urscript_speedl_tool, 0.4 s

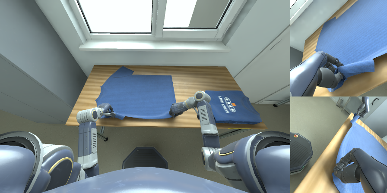R 215 674 281, 0 100 -5, -100 0 0, 0, tips 15 44 124, 21 51 125, 5 53 126, -13 47 122, -28 49 109. L -252 638 279, 0 100 -5, -1 -5 -100, 0, tips 20 -47 121, 30 -56 126, 4 -51 124, -12 -48 122, -28 -49 110. Base. Head 0 56. Camera 1519, 0 83 56, 100 0 0

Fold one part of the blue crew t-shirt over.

speedl(in_tool([-0.062, 0.000, -0.069, 0.01, 0.18, 0.00]), a=5) # right
rq_move(254) # right
set_thumb([0.000, 0.000, 0.000]) # right
set_index([0.000, 0.000, 0.000]) # right
set_middle([0.000, 0.000, 0.000]) # right
set_ring([0.000, 0.000, 0.000]) # right
set_little([0.000, 0.000, 0.000]) # right
speedl(in_tool([0.002, -0.068, -0.080, -0.15, 0.00, -0.01]), a=5) # left
rq_move(255) # left
set_thumb([0.000, 0.000, 0.000]) # left
set_index([0.000, 0.000, 0.000]) # left
set_middle([0.000, 0.000, 0.000]) # left
set_ring([0.000, 0.000, 0.000]) # left
set_little([0.000, 0.000, 0.000]) # left
set_base([0.000, 0.000, 0.000])
set_head([0.00, 0.00])
